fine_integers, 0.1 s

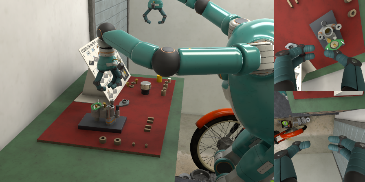R 540 -526 297, 1 0 -100, 100 1 1, 42, tips 0 -30 129, 12 29 130, -12 29 130. L 623 200 150, 0 -1 -100, 51 86 -1, 21, tips 0 20 129, 12 -19 130, -12 -19 130. Base. Camera 303 1259 610, 17 -91 -39, -98 -19 2
53986,-52601,29738,22070,22265,58,4245,0,-3037,12896,1152,2896,13027,-1152,2940,13042,62306,19955,15017,8375,30261,-94,2131,0,1972,12913,1151,-1878,13038,-1151,-1860,13023,0,0,0

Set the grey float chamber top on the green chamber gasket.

53994,-52600,29741,22066,22264,55,4202,0,-3002,12899,1151,2887,13036,-1151,2912,13033,62026,19729,15217,9296,29993,-95,2112,0,1938,12995,1152,-1849,13075,-1151,-1847,13059,-2,-2,0
